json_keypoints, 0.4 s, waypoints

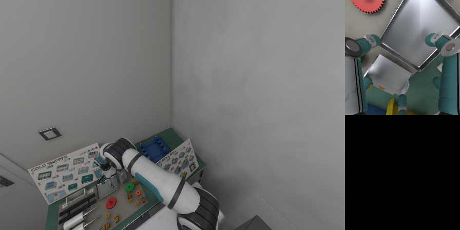R 633 289 91, 0 -1 -100, 96 -29 0, 126, tips 0 -71 146, 68 -22 147, 42 57 147, -41 57 146, -68 -22 147. Base. Camera 16 141 1033, 67 -44 -60, -55 -83 0
{"arm": {"points": [633.5, 290.4, 210.5, 563.6, 310.0, 90.3, 703.4, 268.3, 90.7], "thumb": [0.0, -71.0, 146.4], "index": [68.3, -22.1, 146.6], "middle": [41.9, 57.4, 146.8], "ring": [-41.3, 57.4, 146.4], "little": [-68.2, -22.2, 146.6]}, "base": [0.0, 0.0, 0.000]}

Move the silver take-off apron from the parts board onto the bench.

{"arm": {"points": [633.9, 290.3, 202.5, 563.9, 309.8, 82.3, 703.9, 268.4, 82.7], "thumb": [0.0, -70.9, 146.3], "index": [68.4, -22.1, 146.6], "middle": [41.9, 57.0, 146.6], "ring": [-41.5, 57.8, 146.4], "little": [-67.8, -22.1, 146.6]}, "base": [0.2, -0.4, 0.000]}
